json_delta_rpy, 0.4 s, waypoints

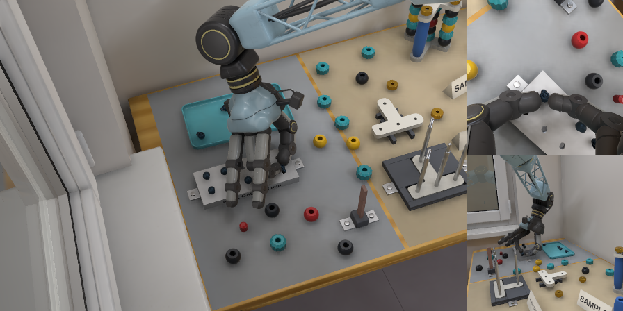R 623 308 806, -44 -22 -87, -72 67 19, 8, tips 0 -17 158, 30 124 158, 0 14 161, -30 124 158. Base. Camera -47 462 1715, 62 -6 -78, -19 -98 -8

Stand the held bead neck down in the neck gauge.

{"arm": {"position": {"x": 0.0, "y": 0.1, "z": 7.6}, "grip": 0.00, "thumb": {"thumb_x": 0.0, "thumb_y": 4.0, "thumb_z": -2.0}, "index": {"index_x": 0.0, "index_y": -13.1, "index_z": 10.3}, "middle": {"middle_x": 0.0, "middle_y": -6.0, "middle_z": -3.0}, "ring": {"ring_x": 0.0, "ring_y": -12.9, "ring_z": 10.2}}, "base": {"forward": -0.1, "left": 0.0, "turn_left": 0.0}}
